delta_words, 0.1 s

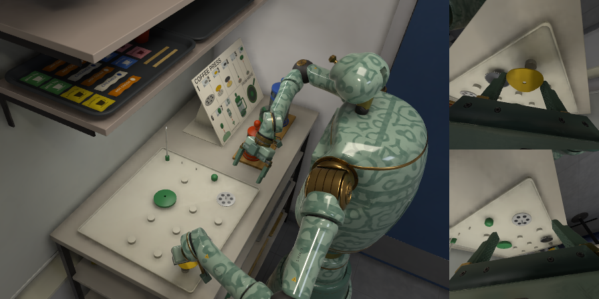R 153 1051 1070, -36 87 -34, 69 1 -72, 110. L -44 1104 723, -13 91 39, -95 -1 -30, 71. Base. Camera 1165, 4 66 75, 100 -6 0

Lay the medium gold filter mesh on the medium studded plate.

R right 0 L right 16 away 39 cw 2 close 1 B500500500
